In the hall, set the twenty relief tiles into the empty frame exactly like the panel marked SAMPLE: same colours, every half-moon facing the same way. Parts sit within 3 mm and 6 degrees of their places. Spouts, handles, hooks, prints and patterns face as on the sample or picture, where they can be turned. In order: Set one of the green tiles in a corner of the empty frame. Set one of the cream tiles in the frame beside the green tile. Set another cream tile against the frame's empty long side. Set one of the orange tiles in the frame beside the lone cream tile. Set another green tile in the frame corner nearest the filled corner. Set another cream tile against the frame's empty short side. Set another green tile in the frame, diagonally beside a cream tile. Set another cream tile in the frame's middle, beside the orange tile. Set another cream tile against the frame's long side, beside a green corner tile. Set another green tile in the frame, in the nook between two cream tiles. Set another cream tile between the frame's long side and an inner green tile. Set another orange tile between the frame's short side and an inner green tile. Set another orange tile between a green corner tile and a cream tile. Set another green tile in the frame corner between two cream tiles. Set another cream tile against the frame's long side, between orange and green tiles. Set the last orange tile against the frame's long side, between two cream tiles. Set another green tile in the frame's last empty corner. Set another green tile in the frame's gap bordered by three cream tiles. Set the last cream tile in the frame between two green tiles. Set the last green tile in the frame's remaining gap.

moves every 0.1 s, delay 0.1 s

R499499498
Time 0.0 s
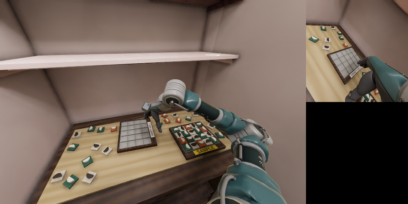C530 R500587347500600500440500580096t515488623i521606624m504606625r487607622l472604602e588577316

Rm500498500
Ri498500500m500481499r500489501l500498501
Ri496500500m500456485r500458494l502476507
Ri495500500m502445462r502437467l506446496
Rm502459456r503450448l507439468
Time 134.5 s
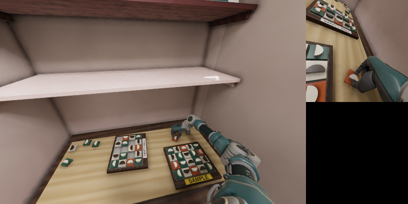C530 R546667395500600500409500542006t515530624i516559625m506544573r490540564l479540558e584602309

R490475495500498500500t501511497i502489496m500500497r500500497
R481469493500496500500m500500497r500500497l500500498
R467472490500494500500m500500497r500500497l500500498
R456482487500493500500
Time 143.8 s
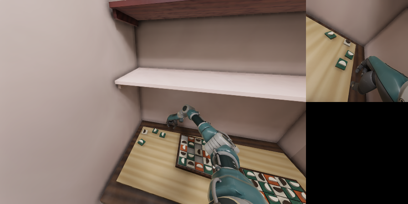C530 R540654409500600500413500549017t515524624i515569626m507543574r490540566l478540559e578599316

B520518536
B509508517
hold
hold
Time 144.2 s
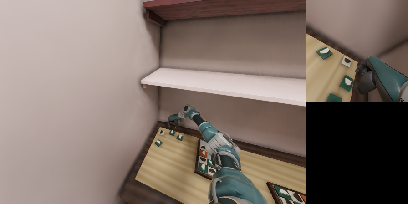C530 R542654409500600500413500550017t515524624i515569626m507543574r490540566l478540559e575599318

hold
hold
hold
hold
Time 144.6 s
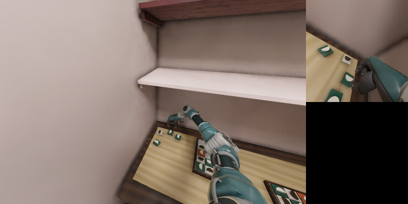C530 R540654410500600500413500550017t515524624i515569626m507543574r490540566l478540559e572599319

hold
hold
hold
hold
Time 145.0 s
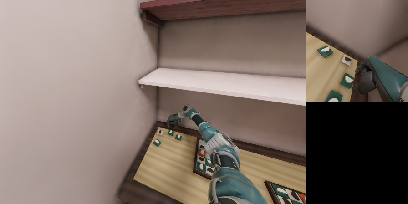C530 R540654410500600500413500550017t515524624i515569626m507543574r490540566l478540559e572599319

R500502499
R500505500501500499500
R499509499506500497500
R499510497511501494500
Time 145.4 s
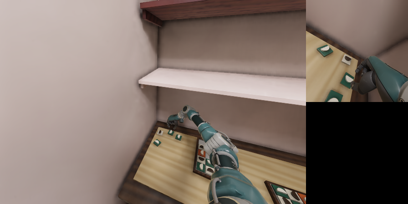C530 R540656410501600501413500550017t515524624i515569626m507543574r490540566l478540559e571600319

R500511495513501492500
R499511495512501493500
R498511497508500496500
R498509498
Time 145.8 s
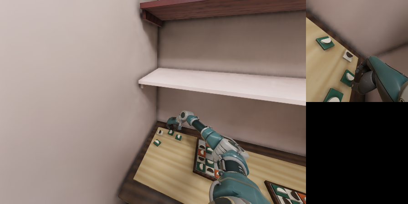C530 R540661410511598518414500550017t515524624i515569626m507543574r490540566l478540559e578602314

R499505499
R500501498
hold
hold
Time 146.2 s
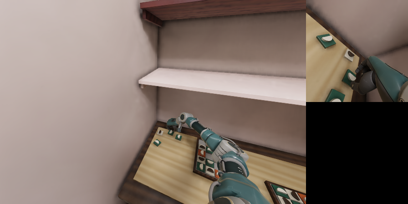C530 R540663410511598519413500550017t515524624i515569626m507543574r490540566l478540559e578603313

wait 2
R500499499
hold
R500499499
hold
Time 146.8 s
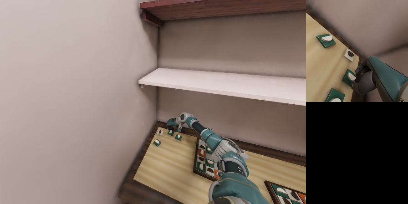C530 R540663410511598519413500550017t515524624i515569626m507543574r490540566l478540559e578603313

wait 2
R500506498501500499500t500505500i500495500
R500512498
R499511498t500505500i500494500
R499504498t500504500i500494500
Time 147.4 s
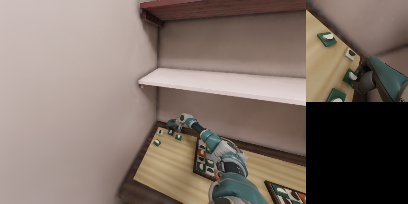C530 R540666410512597520413500550012t515528624i516566626m507543574r490540566l478540559e577604313

R499500498t499504500i500494500
Rt500504500i501494500
Rt500501499i500497499
Rt501505498i501493497m500500499r500500499
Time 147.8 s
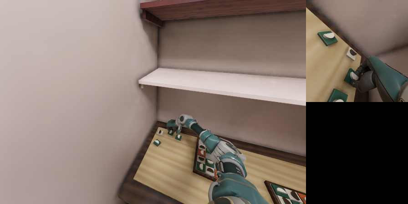C530 R540667411512597520413500550006t515531625i516561626m507543574r490540566l478540559e577605313

R500500498t501510497i501490496m500500497r500500497l501500498
R500494498t501512497i502488496
R502487497m500500497r500500497l501501497
R509475494m500500497r500500497
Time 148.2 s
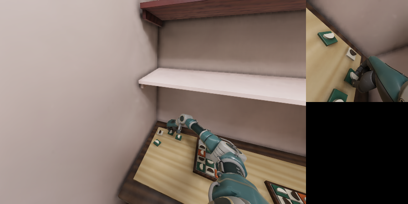C530 R540666410512597520413500550005t515531624i516559625m507544572r490540563l479540557e577605313

R519469488500499500500m500500497l501500498
R533472481500498500500m500500497r500500497l500500498
R543482475500498500500
R547492474500498500500m500500497r500501497l500500498
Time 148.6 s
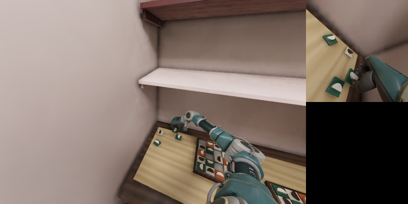C530 R550655405512597520412500548005t515531624i516559625m507544568r490540560l479540554e587597309

R546497474500498500500e525486477
R547500473499498500500m500500497r500501498l500501498e520498473
R550500472499498499500e516507472
R552499471500498499500m500501498r500501498l500501498e514510472
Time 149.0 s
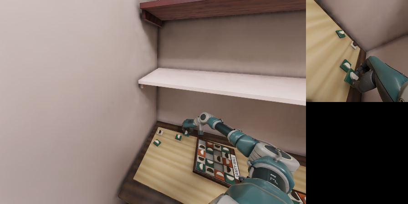C530 R569654395511597521411500545005t515531624i516559625m507544565r490541558l478541552e599590299

R552500471500498499500e511510473
R548503473e507510479
R541506476499499499500t502511497i502490497m500500499r499502499e504509485
R525510484e501507493
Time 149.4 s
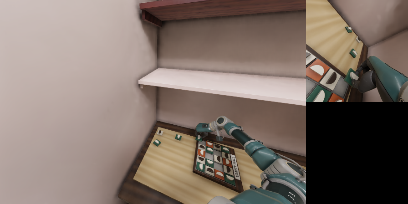C530 R590655385510597521410500543006t515531624i516559625m507545564r490542556l478541551e604595287

R510512493500499500500e498505501
R501509498e497503504
Re498501504
hold
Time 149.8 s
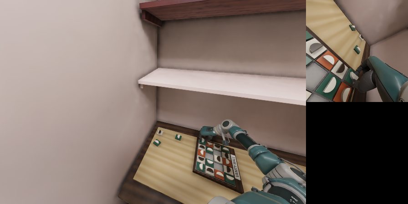C530 R595659382510597521409500542006t516531624i516560625m507545563r490543555l478542551e604597285

hold
R499502499
R499505500
R499505500
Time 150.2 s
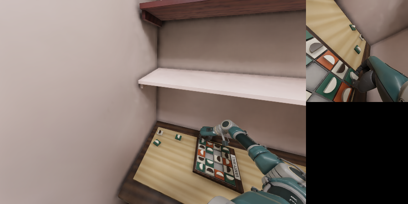C530 R595660383510597521409500542006t516531624i516560625m507545563r490543555l478542551e604597285

R499504499
R499504498
R499504498
hold
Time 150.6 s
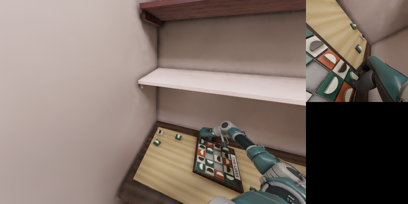C530 R595662383510597521409500542006t516531624i516560625m507545563r490543555l478542551e603598286

hold
hold
Rt500506498i500495498
Rt499500500i500499500
R500498499t500499500i500501500
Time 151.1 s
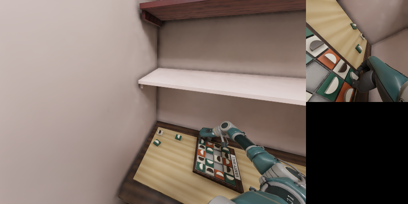C530 R595662383510597521409500542006t515531624i516560625m507545563r490543555l478542551e603598286

R499496499t500498500i500502500
R499492499t500498500i500502500
R497487499499500500500t500497500i500503500
R486486503498501501500t500495500i499507500m500499504r500498504l500499503
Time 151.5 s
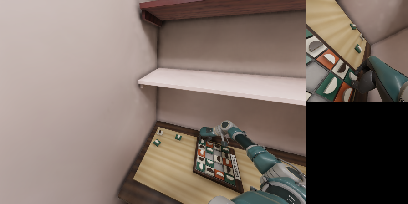C530 R595660383510597521409500542010t515529624i516562626m507545563r490543555l478542551e603597286

R472488509497501501500t500497500r500499503
R462492514495501502500t500498500m500500506r500498507l501498506
R459496515494501503500m499500506r500499504
R459498515493501504500m499500503l500500503
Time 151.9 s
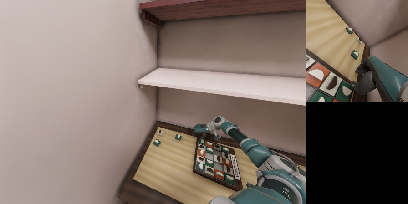C530 R583657387508599515410501543016t515525624i515569626m507544568r490541561l478540556e602595291

R459499515494501504500m500500502r500500502l500500502e483495530
R459499515494501504500m500500502
R460501514494501504500r500500502
R461505514495500503500m500500502r500500502l501500501
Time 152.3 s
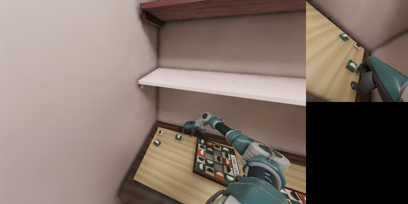C530 R566657394503600505411501545016t515525624i515569626m506544572r490541564l478539558e596593302

R464509512497500502500m500500502l501500501
R475511507498500502500m500500502
R488511502r500500501
R497506499
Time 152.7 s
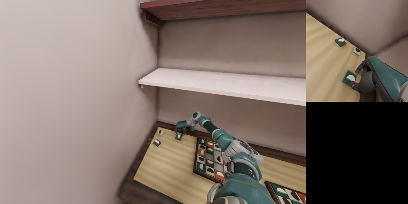C530 R554662398500600499411500545016t515525624i515569626m506543574r490541565l479539559e586599309

hold
hold
R500499498
R500500498t500503500i500496500
R500506499t500505500i500494500
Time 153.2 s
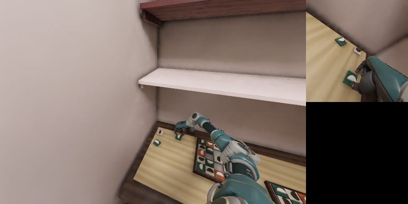C530 R554663398500600500411500545016t515525624i515569626m506543574r490541566l479539559e584600310

R500512499i500494500
R499511498t500504500i500494500
R499505498t500504500i501494500
Rt500499500i501494500
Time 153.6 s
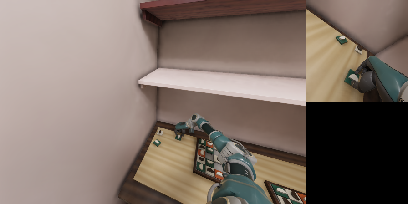C530 R554667398500600500411500545009t515529624i515563626m506543574r490541566l479539559e582602310

Ri501493500
Rt500504499i500495498
Rt501510498i501492497m500500498r500500498l500500498
R501500497t501515496i502489495m500500497r500500497
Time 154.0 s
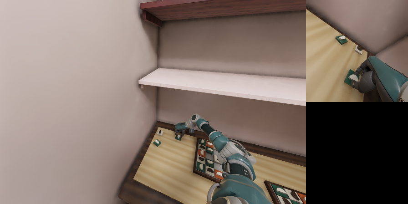C530 R554667398500600500411500545007t515528624i516558626m506544574r490541566l479539559e582603310

R501494497m500500497l501500497
R502487497i502488496m500500497r500500497
R508476493t501512497m500500497r500500497l501501498
R517469487m500500497l500500498
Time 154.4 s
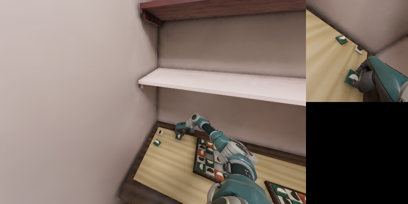C530 R554665398500600500411500545005t515531624i516559626m506544571r490541563l479539556e584601310

R529473479500499500500m500500497r500500497l500500498
R536482474e526484480
R541491471m500500497r500501497l500501498e523492475
R544497469
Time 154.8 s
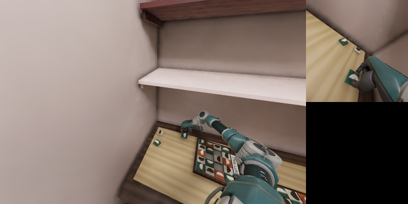C530 R565655391500600500410500544005t515531624i516559626m507544567r490540559l479540554e595593303

R545499468500499499500m500500497r500501498l500501498
R545499468
R544499469
R544500469m500501498r500501499l500501499
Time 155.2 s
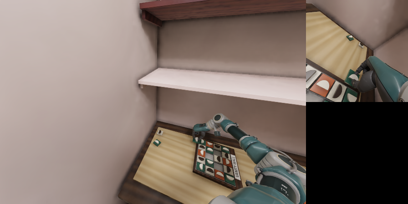C530 R583654380500600501410500543005t515531624i516559626m507544564r490541557l478541552e603593291

R544500469
R544500470499499499500
R540503472e505498489
R535506476e503498493
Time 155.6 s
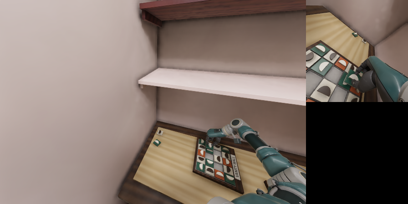C530 R602654368500600500409500543006t515531624i516559626m507545563r490542556l478542551e606596281

R522510484e500501499
R508512493e497503504
R499509498
hold
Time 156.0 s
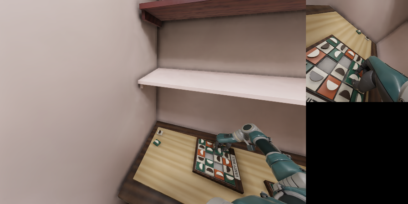C530 R612658361500600500409500542006t515531624i516559626m507545563r490542556l478542551e607596279

R498499499
hold
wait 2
R498499500
hold
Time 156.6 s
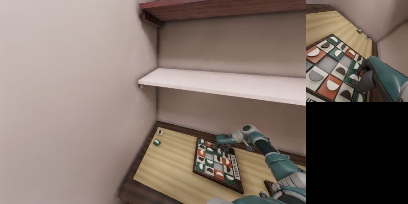C530 R612659361501600500409501542006t515531624i516559626m507545562r490542556l478542551e607596279

hold
R498499499
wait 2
R498502499500501500500
R498505499500502500500
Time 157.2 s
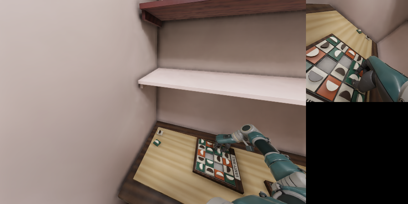C530 R612659361501600500409501542006t515531624i516559626m507545562r490542556l478542551e607596279

R498506499500502500500
R498505499
R499504499
R499503499
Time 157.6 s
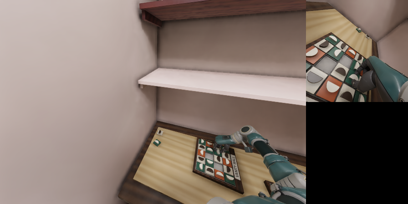C530 R611661361501600500410501544006t515531624i516559626m507545562r490542556l478542551e606598279

R499502499
hold
hold
Rt501506498i501494498
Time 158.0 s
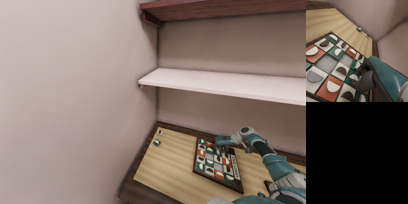C530 R612663362501600500410501544006t515531624i516559626m507545562r490542556l478542551e606598279

R498499499t501500500i500499500
Rt500499500i500501500
R499497499t500499500i500502500
R499492499t500499500i500503500
R496487500t500498500i500503500
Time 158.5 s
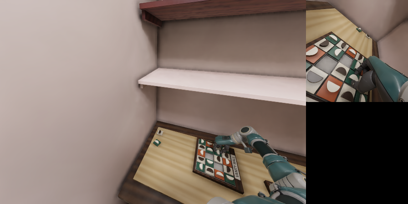C530 R611662361501600500410501544009t515528625i516560626m507545562r490542556l478542551e606598279

R484486506501500499500t500494500i499509500m500499504r500500503l500499503
R470488513502499499500t500496500i499507500r500499504
R459492519503499499500t500498500m500499508r500497505l501498506e498499509
R454496523503499499500m500500505r500499505l500499503e496498513
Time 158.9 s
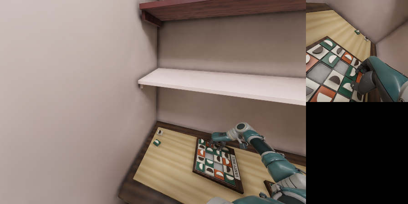C530 R603657365502600501410501543017t515524625i515568626m507544566r490541559l478541554e606597278

R452498524503498499500t500501500m500500504r500499504l500500503e494499517
R451498524503498499500m500500502r500501503l500500502e493499519
R451499523504498499500m499500502r500500502e492499520
R452499523504498499500m499500502r500500502e491497522
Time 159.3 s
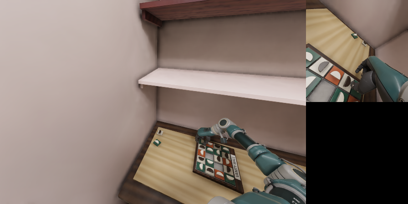C530 R584656376504600505409501541016t515525625i515569626m507544571r490540564l478540558e605596284

R452499523503498499500m500500502l501500501e489495524
R452498523503498500500m500500502e487495527
R452498523504499500500
R452499522504499499500l500499501
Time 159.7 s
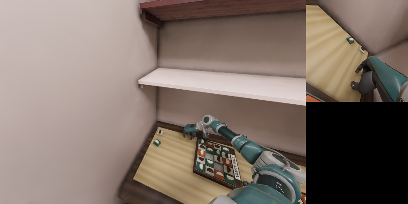C530 R564656386505599510408501539016t515525625i515569626m506543573r490540566l479540559e601594294

R451499522504498499500
R451499523504498499500
R451499523503498500500
R451498523504498500500
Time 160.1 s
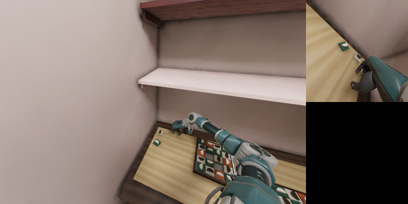C530 R544657396507599515407501537016t515525625i515569626m506543574r490540566l479539560e592596305

R451498523504498499500
R452500522504498499500
R457505520504499499500
R464511517503499499500
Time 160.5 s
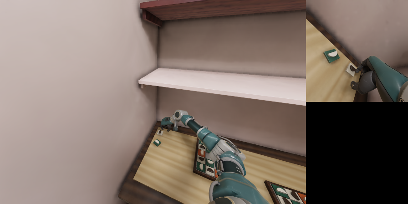C530 R525657406507598519406500534016t515525625i515569626m506543574r490540566l479539560e576604314

R477513510
R490511503
R499506499
hold
